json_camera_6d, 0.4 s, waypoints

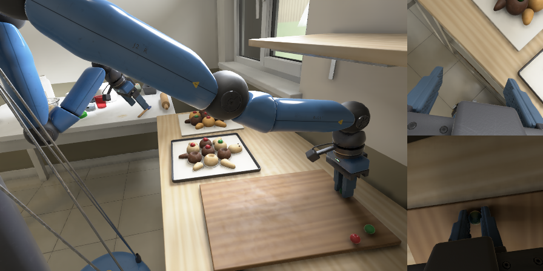R 393 151 632, 20 88 44, 16 41 -90, 20. L -293 -141 1009, 40 58 71, 74 24 -62, 94. Base. Camera 459, -6 -90 -43
{"right": {"position": [0.393, 0.151, 0.632], "rotation": [0.967, -0.249, 0.053, 0.155, 0.413, -0.897], "gripper": 0.020}, "left": {"position": [-0.293, -0.141, 1.009], "rotation": [0.538, -0.774, 0.335, 0.742, 0.245, -0.625], "gripper": 0.094}, "base": [0.000, 0.000, 0.000]}

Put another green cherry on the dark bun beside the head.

{"right": {"position": [0.393, 0.144, 0.628], "rotation": [0.968, -0.245, 0.055, 0.156, 0.416, -0.896], "gripper": 0.017}, "left": {"position": [-0.293, -0.141, 1.009], "rotation": [0.538, -0.770, 0.343, 0.743, 0.241, -0.624], "gripper": 0.094}, "base": [0.000, 0.001, 0.000]}
